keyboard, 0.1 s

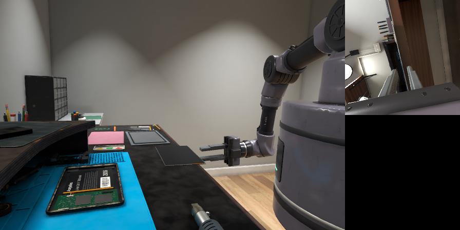R 127 262 819, -97 7 -22, 7 100 2, 28. Camera 1017, 0 14 99, 100 -3 0

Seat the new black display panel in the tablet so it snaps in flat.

> a7 f1 s1 k1 q1 j2
